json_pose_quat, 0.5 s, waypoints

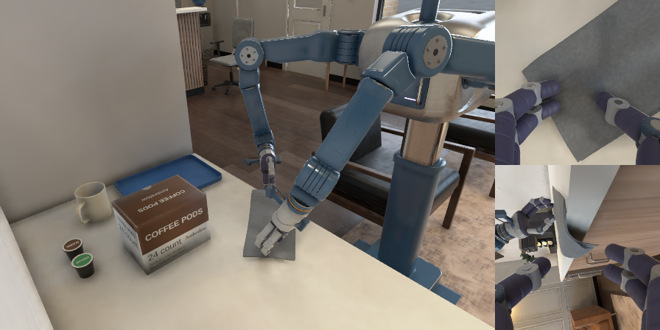R 485 -237 -2, 61 77 -21, -13 -17 -98, 56, tips 0 -37 145, 12 36 147, -12 35 146. L 698 -23 20, 13 -40 -91, -99 -8 -11, 36, tips 0 27 146, 12 -26 147, -12 -26 147. Camera 1153 421 595, -57 -66 -49, -75 66 -3
{"right": {"position": [0.485, -0.237, -0.002], "rotation": [0.592, -0.736, 0.255, -0.206], "gripper": 0.056, "thumb": [0.000, -0.037, 0.145], "index": [0.012, 0.036, 0.147], "middle": [-0.012, 0.035, 0.146]}, "left": {"position": [0.698, -0.023, 0.020], "rotation": [0.103, 0.710, -0.670, 0.191], "gripper": 0.036, "thumb": [0.000, 0.027, 0.146], "index": [0.012, -0.026, 0.147], "middle": [-0.012, -0.026, 0.147]}}

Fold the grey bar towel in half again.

{"right": {"position": [0.497, -0.229, -0.003], "rotation": [0.577, -0.713, 0.310, -0.250], "gripper": 0.049, "thumb": [0.000, -0.034, 0.145], "index": [0.012, 0.034, 0.147], "middle": [-0.012, 0.033, 0.146]}, "left": {"position": [0.699, -0.022, 0.019], "rotation": [0.104, 0.710, -0.670, 0.190], "gripper": 0.039, "thumb": [0.000, 0.029, 0.146]}}
